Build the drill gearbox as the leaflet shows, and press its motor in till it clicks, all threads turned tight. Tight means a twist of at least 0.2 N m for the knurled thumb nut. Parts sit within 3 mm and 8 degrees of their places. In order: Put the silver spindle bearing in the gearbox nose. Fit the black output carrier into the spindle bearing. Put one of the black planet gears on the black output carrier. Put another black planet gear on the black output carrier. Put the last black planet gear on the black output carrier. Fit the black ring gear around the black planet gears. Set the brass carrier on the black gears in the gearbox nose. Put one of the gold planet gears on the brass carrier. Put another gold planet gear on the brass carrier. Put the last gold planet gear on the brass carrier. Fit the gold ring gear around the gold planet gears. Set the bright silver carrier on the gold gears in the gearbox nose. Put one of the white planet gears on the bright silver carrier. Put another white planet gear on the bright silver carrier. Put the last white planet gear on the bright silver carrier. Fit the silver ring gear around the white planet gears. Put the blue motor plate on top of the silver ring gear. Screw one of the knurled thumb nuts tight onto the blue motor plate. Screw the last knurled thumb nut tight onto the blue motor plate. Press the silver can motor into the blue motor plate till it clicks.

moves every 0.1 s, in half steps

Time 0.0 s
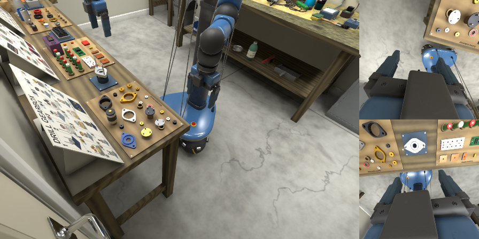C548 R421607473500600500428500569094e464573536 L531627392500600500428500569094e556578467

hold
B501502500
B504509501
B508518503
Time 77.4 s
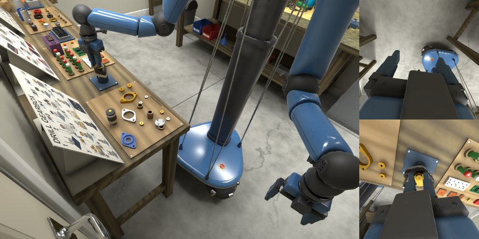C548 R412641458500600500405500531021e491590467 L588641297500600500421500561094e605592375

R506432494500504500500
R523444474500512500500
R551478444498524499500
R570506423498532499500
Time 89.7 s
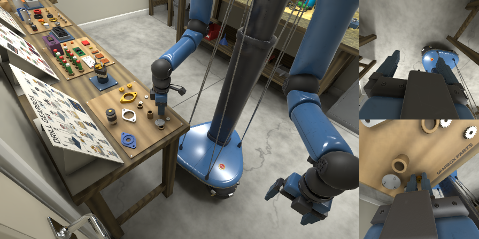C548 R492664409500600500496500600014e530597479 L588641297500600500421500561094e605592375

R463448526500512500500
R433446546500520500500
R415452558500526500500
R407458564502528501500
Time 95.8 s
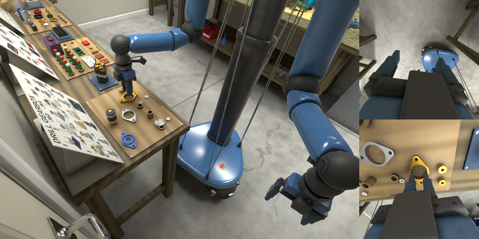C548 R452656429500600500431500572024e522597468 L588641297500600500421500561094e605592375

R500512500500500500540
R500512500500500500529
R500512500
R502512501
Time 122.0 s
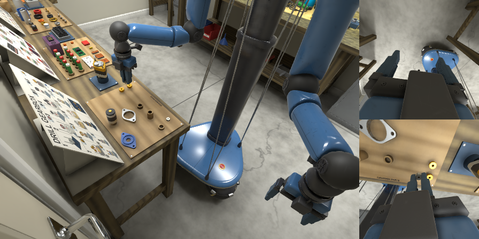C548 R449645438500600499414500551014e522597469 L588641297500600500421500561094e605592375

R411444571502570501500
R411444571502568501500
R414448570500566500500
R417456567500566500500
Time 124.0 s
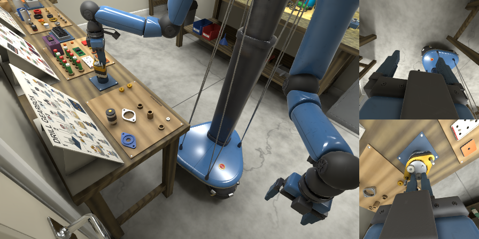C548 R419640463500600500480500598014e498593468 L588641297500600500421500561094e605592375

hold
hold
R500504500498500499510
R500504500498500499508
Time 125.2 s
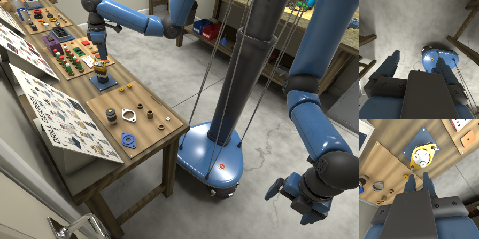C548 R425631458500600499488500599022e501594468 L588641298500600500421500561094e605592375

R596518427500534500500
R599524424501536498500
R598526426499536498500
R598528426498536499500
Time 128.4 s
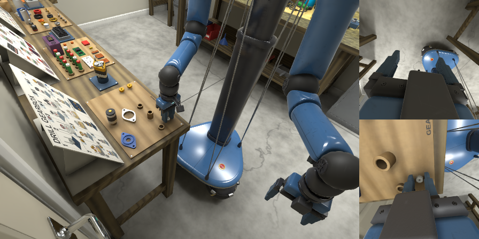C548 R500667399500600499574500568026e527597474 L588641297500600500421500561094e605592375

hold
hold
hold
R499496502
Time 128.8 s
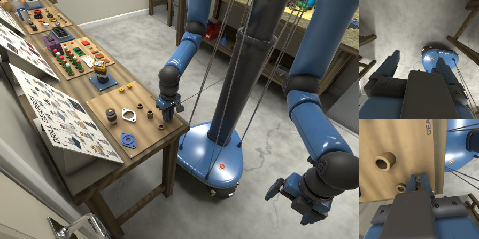C548 R500666399500600499574500568014e527597474 L588641297500600500421500561094e605592375

R497478503
R486458510
R456448533
R427448555
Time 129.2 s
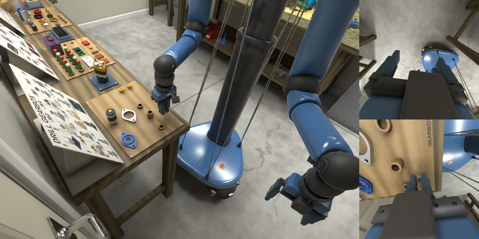C548 R494657404501600499574500568014e528597476 L588641297500600500421500561094e605592375

R408454568
R400460572
R400464574
R400466572
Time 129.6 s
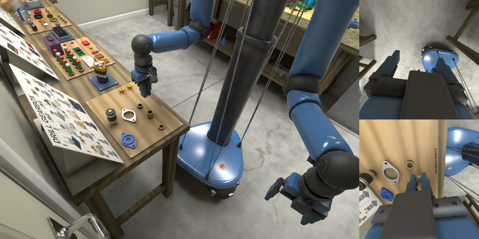C548 R472648420501600498574500568014e531597475 L588641298500600500421500561094e605592375

R400466572503502503500
R400464574
R400464574
R398464573
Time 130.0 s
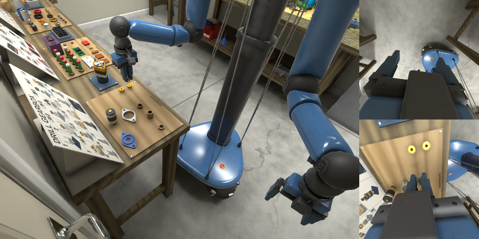C548 R450640436500600499574501567014e524597469 L588641297500600500421500561094e605592375

R398464573
R398464573
R400464572
R400464572
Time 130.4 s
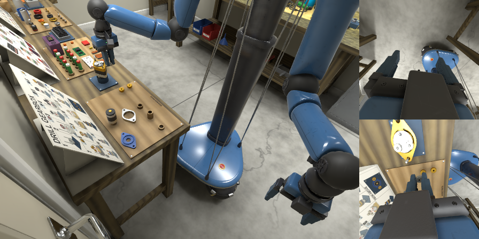C548 R428632452500600499574500567014e507595467 L588641297500600500421500561094e605592375

R400470572500502500500
R409480566
R435502547
R465520527
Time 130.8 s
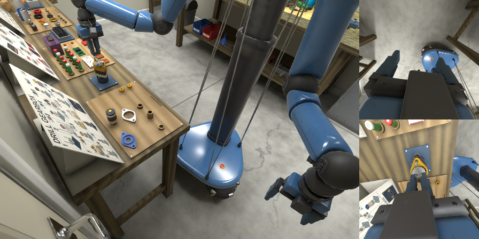C548 R412630464501600499575500566014e490590469 L588641298500600500421500561094e605592375

R486516510
hold
hold
hold
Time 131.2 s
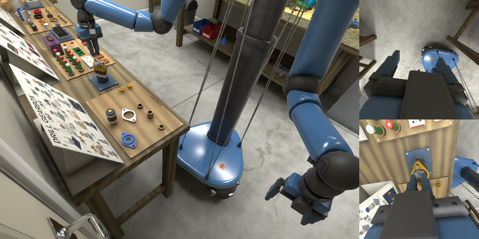C548 R410632465500600499575501566014e489589469 L588641297500600500421500561094e605592375

R499514498
R499526498
R501528498502500501500
R502522499
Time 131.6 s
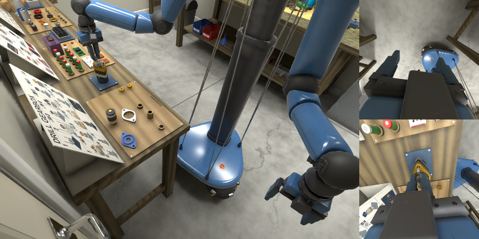C548 R410637465500600500575500566014e489590469 L588641297500600500421500561094e605592375

R502518499500500500500
R500516500
R499512502
R499512502
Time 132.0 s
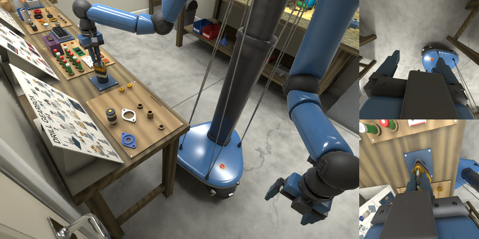C548 R410640465500600500575500566015e490590469 L588641297500600500421500561094e605592375

hold
hold
hold
R498500499
hold
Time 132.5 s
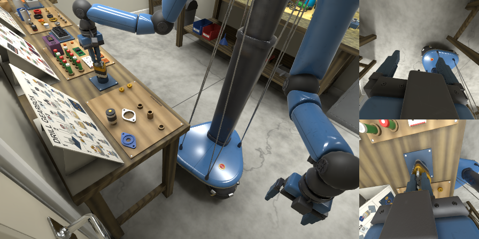C548 R410640465500600500575500566014e490590469 L588641297500600500421500561094e605592375

hold
hold
R500500500500500500510
R500500500500500500507
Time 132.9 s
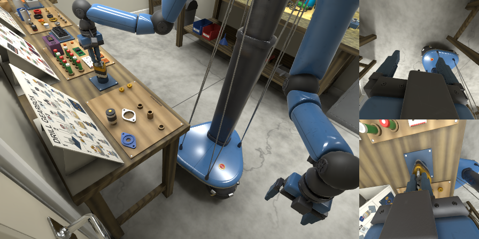C548 R410640465500600500575500566014e490590469 L588641297500600500421500561094e605592375

hold
hold
hold
R501484502
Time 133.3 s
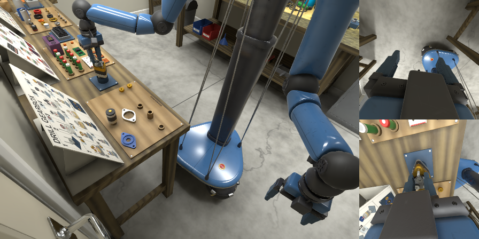C548 R410640465500600500575500566024e490590469 L588641297500600500421500561094e605592375

R502464501
R509452490
R518452476
R537474449
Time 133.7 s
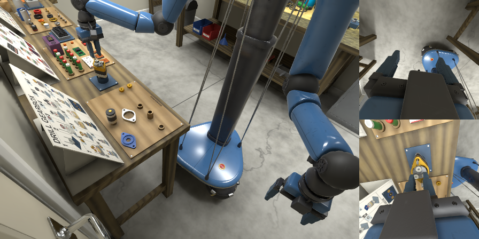C548 R412631462500600500575500566021e490590468 L588641298500600500421500561094e605592375

R555502423
R565522411
R568528408
R568530408
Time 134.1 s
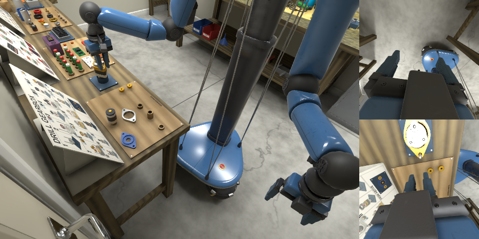C548 R427635441500600500575500566021e501594464 L588641297500600500421500561094e605592375

R567530410
R566532409
R566532409
R567532410
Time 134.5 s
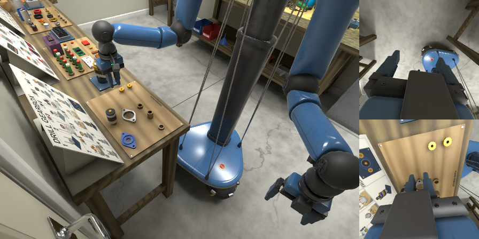C548 R442642421500600500575500566021e510595462 L588641297500600500421500561094e605592375

R566532407
R562538412
R558544421
R540544445
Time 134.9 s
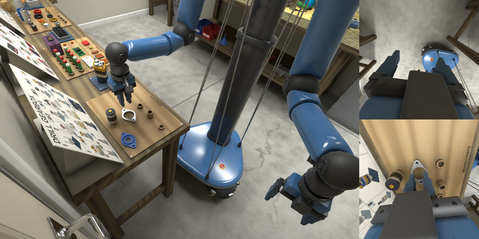C548 R456651403500600501575500567021e513596459 L588641297500600500421500561094e605592375

R519542472
R505528489
hold
R500500500
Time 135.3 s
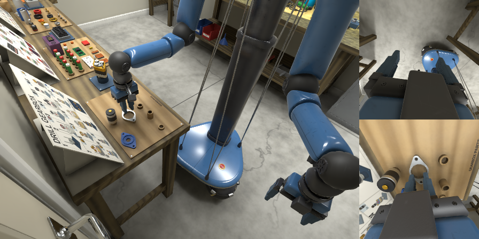C548 R457656400500600500575500566021e513595457 L588641297500600500421500561094e605592375

hold
R500500500500500500540
R500504500500500500540
R500508500500500500540
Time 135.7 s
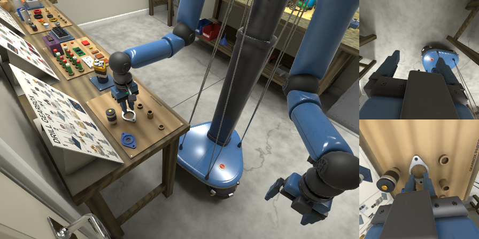C548 R457656400500600500575500566022e513595458 L588641297500600500421500561094e605592375

R500512500500500500540
R500512500500500500539
R500510500
R500512500
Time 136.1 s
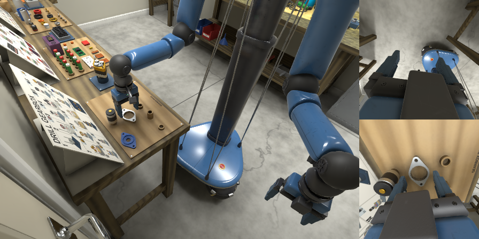C548 R457659400500600500575500566067e513595457 L588641297500600500421500561094e605592375

R499512502
R499512502
R500512500
R500512500
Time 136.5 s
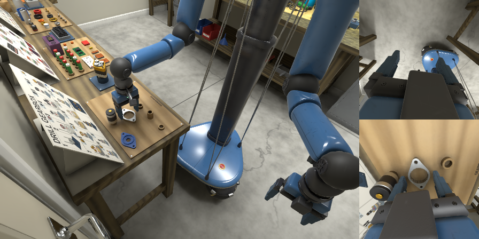C548 R457662400500600500575500566067e513595457 L588641297500600500421500561094e605592375

R500514500
R500518500
R500514500
hold
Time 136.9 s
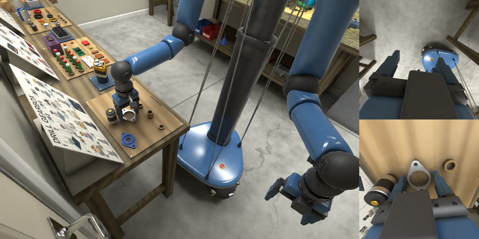C548 R457665400500600500575500566067e513595457 L588641297500600500421500561094e605592375

hold
R500498500500500500477
hold
hold
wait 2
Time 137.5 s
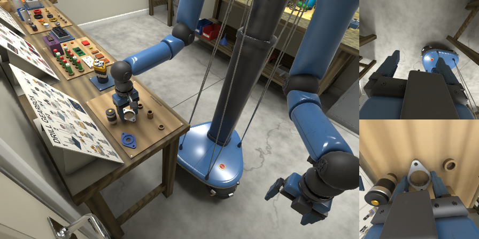C548 R457665400500600500575500566057e513595457 L588641297500600500421500561094e605592375

hold
hold
R500478500
R499452502
R493428510
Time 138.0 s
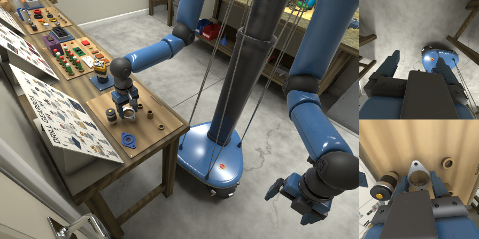C548 R457660400500600500575500566056e513595457 L588641297500600500421500561094e605592375

R484414526
R465422554
R443438583
R430450598
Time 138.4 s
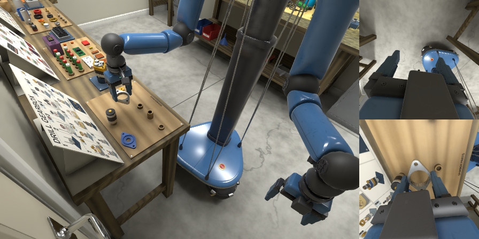C548 R449643412500600500575500566056e512596460 L588641297500600500421500561094e605592375

R427456601
R427456601
R427458601
R427460601
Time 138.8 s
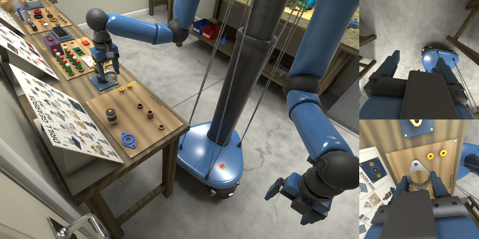C548 R433634434500600499575500566056e505595463 L588641297500600500421500561094e605592375

R427462603
R427468601
R430476598
R448498574
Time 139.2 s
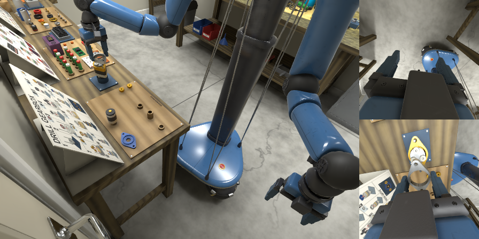C548 R417627456500600500575500566056e493591466 L588641297500600500421500561094e605592375

R470520543
R488520519
hold
hold
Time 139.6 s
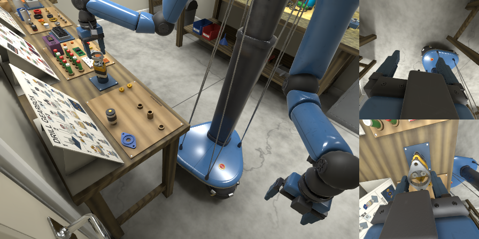C548 R413630462500600500575500566056e491590468 L588641297500600500421500561094e605592375

hold
R500506500
R500512500
R500514500
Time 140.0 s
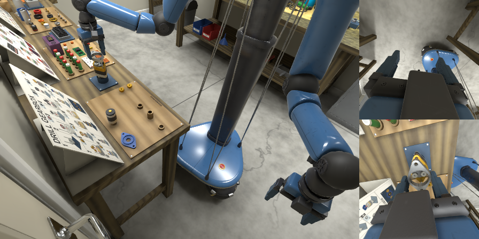C548 R413631462500600500575500566056e491590468 L588641297500600500421500561094e605592375

R500514500
R500518500
R502524501
R502524501
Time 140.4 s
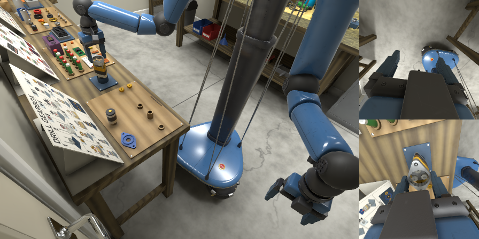C548 R413636462500600500575500566056e492591468 L588641297500600500421500561094e605592375

R500520500
R500516500
R500512500
hold
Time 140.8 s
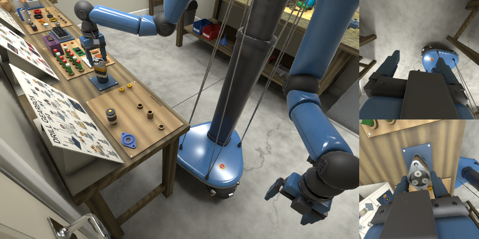C548 R413640462500600500575500566056e492591468 L588641297500600500421500561094e605592375

hold
hold
R500500500
hold
hold
hold
R500498500
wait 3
R500498500500500500511
R500500500
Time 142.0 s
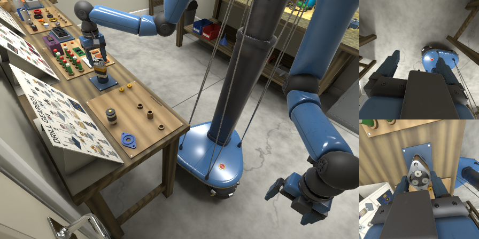C548 R413640462500600500575500566056e492591468 L588641297500600500421500561094e605592375

hold
hold
hold
R502486501
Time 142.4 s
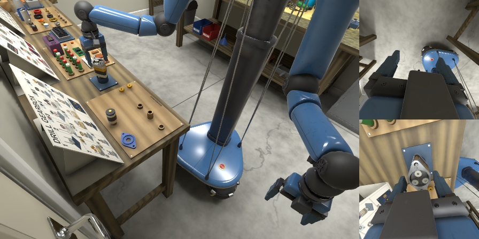C548 R413640462500600500575500566067e492591468 L588641297500600500421500561094e605592375

R502464501
R509458486
R521466460
R538484430
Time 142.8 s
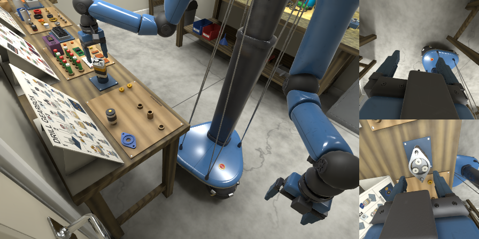C548 R416632456500600500575500566067e493591467 L588641298500600500421500561094e605592375

R550498405
R557510390
R557516388
R559520389498500499500
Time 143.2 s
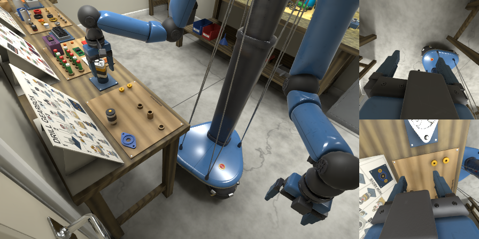C548 R429635431500600501575500566067e501593461 L588641297500600500421500561094e605592375

R559522389
R559524390
R557524390
R557524388
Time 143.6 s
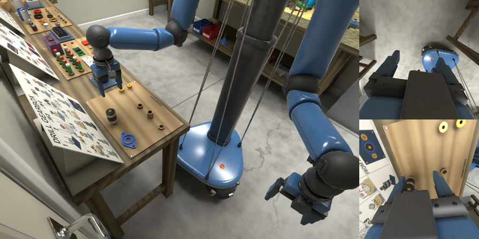C548 R442640407500600500575500566067e505594455 L588641298500600500421500561094e605592375

R557524388
R557526388
R555526389
R554530393
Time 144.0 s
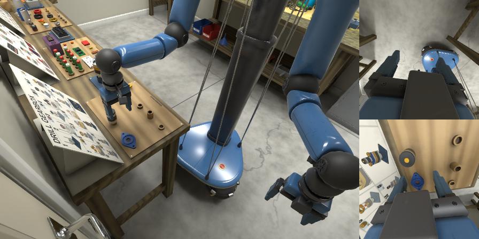C548 R455646382500600500575500566067e505591446 L588641297500600500421500561094e605592375

R553536397
R539542422
R519546458
R507536483
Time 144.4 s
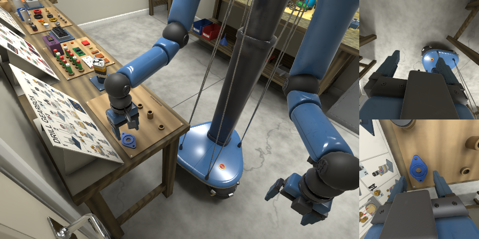C548 R462655368500600501575500566067e504588436 L588641297500600500421500561094e605592375

R501514496
hold
R499500502
hold
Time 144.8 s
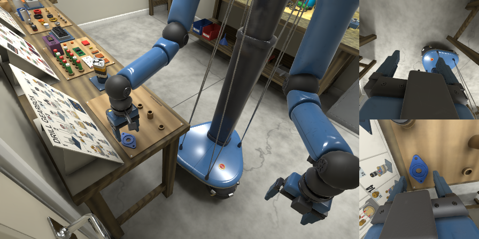C548 R462656368500600500575500566067e504587435 L588641298500600500421500561094e605592375

R500510500
R498526499
R498534499
R499534502
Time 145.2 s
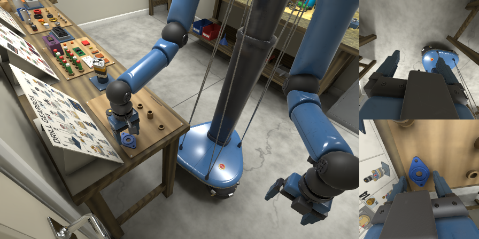C548 R462662368500600500575500566067e504587434 L588641297500600500421500561094e605592375

R499530502
R500524500
R500514500
hold
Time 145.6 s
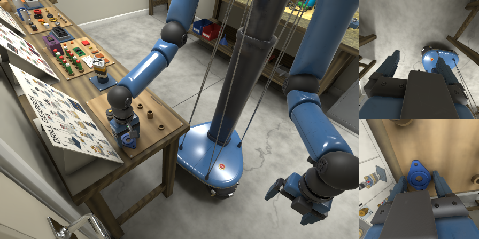C548 R462667368500600500575500566067e503586433 L588641297500600500421500561094e605592375

R500500500
hold
R500500500500500500477
hold
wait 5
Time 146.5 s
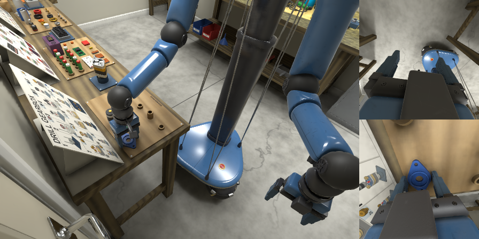C548 R462667368500600500575500566057e503586433 L588641297500600500421500561094e605592375

hold
R502498501
R499484502
R499460504
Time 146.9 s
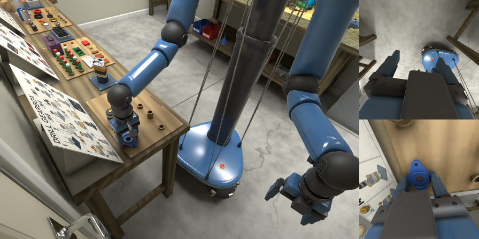C548 R462666368500600500575500566056e503586434 L588641297500600500421500561094e605592375

R490432518
R479410542
R467410567
R454428588
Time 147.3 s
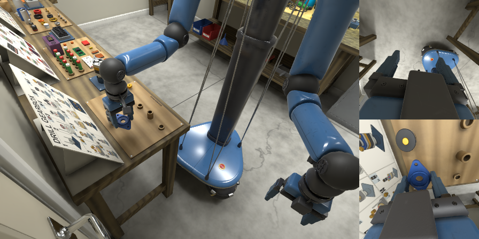C548 R458648376500600499575501566056e505590442 L588641297500600500421500561094e605592375

R448450601
R444464608
R441472611
R441476611
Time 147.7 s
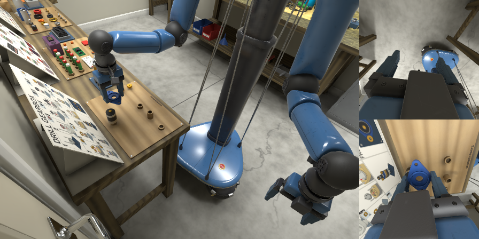C548 R445639400500600499575501566056e505593452 L588641297500600500421500561094e605592375

R443478612
R443478612
R442478614
R440478613
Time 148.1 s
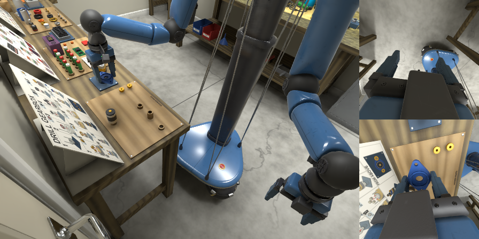C548 R431633427500600499575500566056e503594459 L588641297500600500421500561094e605592375

R440478613
R441478611
R441482610
R444488606
